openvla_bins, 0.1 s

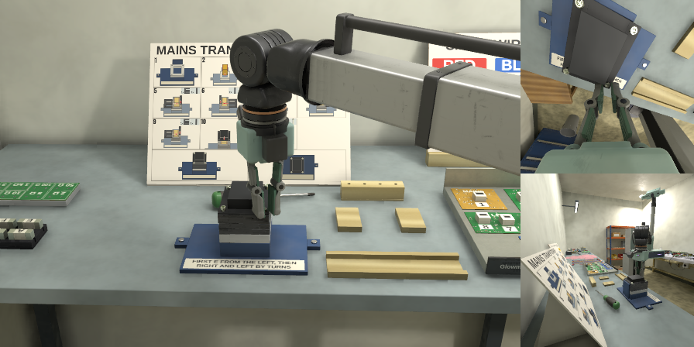R 9 48 867, 2 91 42, 93 -17 32, 13. Base. Camera 505, -2 -91 -41

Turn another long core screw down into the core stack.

129 128 129 127 86 109 60 128 128 128
